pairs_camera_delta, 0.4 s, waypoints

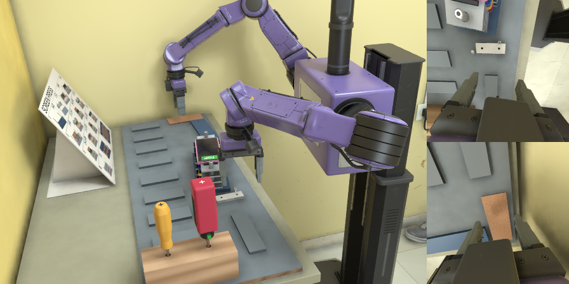R -130 -132 1619, 6 89 45, -27 -42 87, 66. L 71 91 1058, 6 89 45, 99 -9 5, 77. Base. Camera 662, -6 -89 -45

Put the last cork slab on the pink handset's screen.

R: position x=+10 y=+35 z=+19 rotation rx=+0.1 ry=-0.1 rz=+0.0 | L: position x=+0 y=+0 z=+0 | base forward=+0 left=+0 turn_left=+0.0
